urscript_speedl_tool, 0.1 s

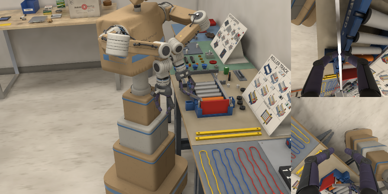R 45 810 1259, 0 100 0, -75 0 66, 27, tips 0 -22 146, 0 21 147. L 212 919 1605, 31 92 -23, 92 -22 33, 1, tips 0 10 145, 0 -8 146. Base. Camera 995, -3 50 86, 100 5 0

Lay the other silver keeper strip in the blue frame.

speedl(in_tool([0.000, 0.000, 0.000, 0.00, 0.00, 0.00]), a=5) # right
rq_move(200) # right
set_thumb([0.000, 0.000, 0.000]) # right
set_index([0.000, 0.000, 0.000]) # right
speedl(in_tool([-0.013, 0.018, -0.049, -0.01, 0.02, 0.06]), a=5) # left
rq_move(255) # left
set_thumb([0.000, 0.060, 0.039]) # left
set_index([0.000, -0.075, 0.060]) # left
set_base([0.000, 0.000, 0.00])
